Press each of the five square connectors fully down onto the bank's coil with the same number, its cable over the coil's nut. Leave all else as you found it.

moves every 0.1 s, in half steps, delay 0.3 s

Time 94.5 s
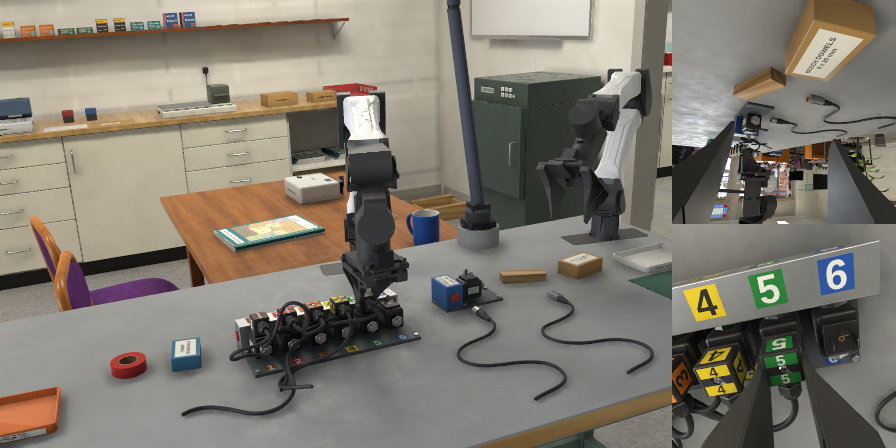C517 R505624531503600498595498530029 L616613601449570450565493425075

R504494499500500500500
R502482498502500500500
R501452496500500500504
R505416493492500499500
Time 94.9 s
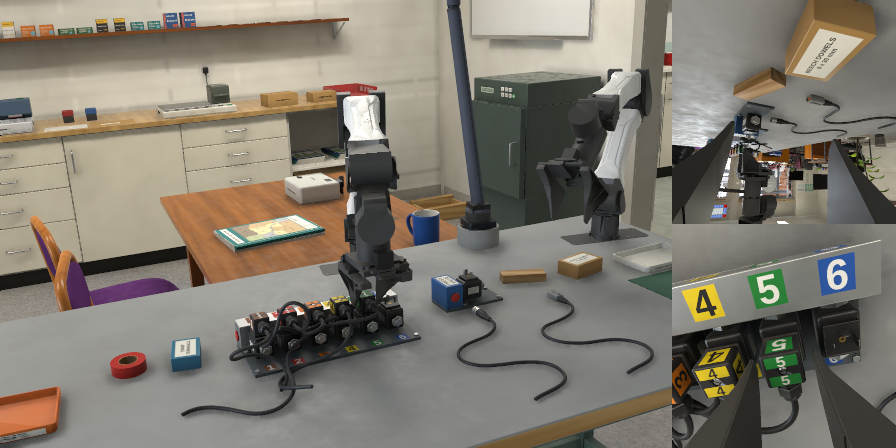C517 R505625531503600498595498530044 L616613601449570450565493425075

R503404495486500500512
R504410497480500501500
R502424500480500500504
R502440498482500499500
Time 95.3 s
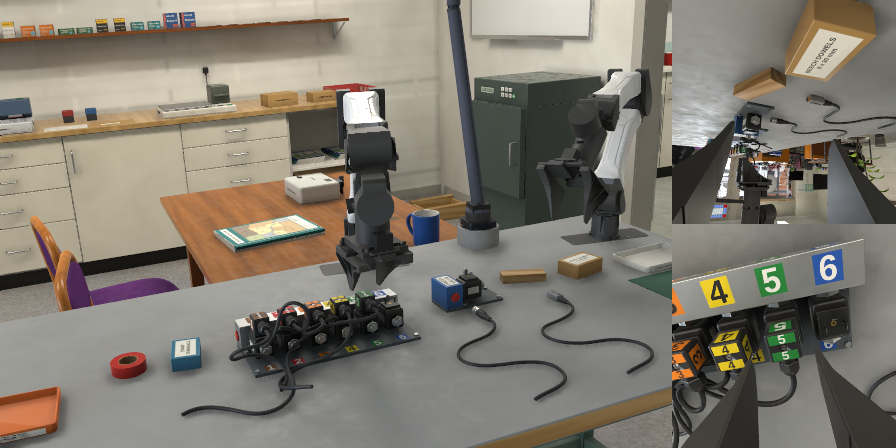C517 R505613531503600496595498530056 L616613601449570450565493425075

R504458497486500500500
R504474499
hold
hold
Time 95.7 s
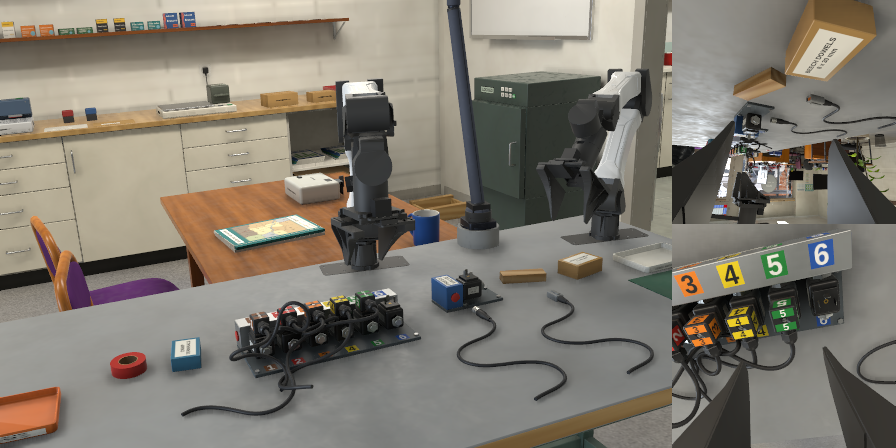C517 R505604531503599487595501530060 L616613601449570450565493425075

hold
hold
hold
hold
